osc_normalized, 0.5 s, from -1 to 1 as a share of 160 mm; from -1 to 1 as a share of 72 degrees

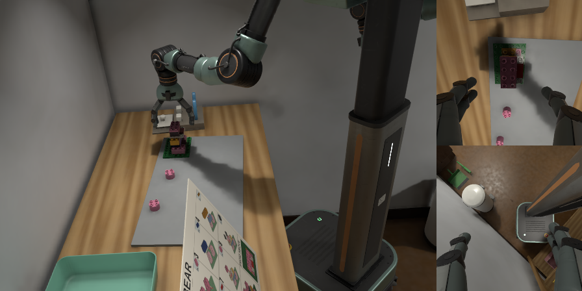R 46 -257 204, -34 -5 -94, -7 100 -3, 126, tips 0 -75 146, 12 74 147, -12 74 147. L 424 414 138, 1 1 -100, -72 -70 -2, 109, tips 0 64 146, 12 -63 147, -12 -63 147. Base. Camera -647 1112 839, 65 -54 -54, -67 -74 -7

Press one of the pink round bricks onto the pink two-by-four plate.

[-0.002, 0.002, 0.000, 0.000, 0.000, 0.000, -1.00, 0.000, 0.000, 0.000, 0.000, 0.000, 0.000, 0.000, 0.000, 0.000, -0.448, 0.480, -0.217, 0.001, 0.001, 0.194, -0.23, 0.000, -0.071, 0.005, 0.000, 0.123, 0.004, 0.000, 0.124, 0.003, 0.000, 0.000, 0.000]
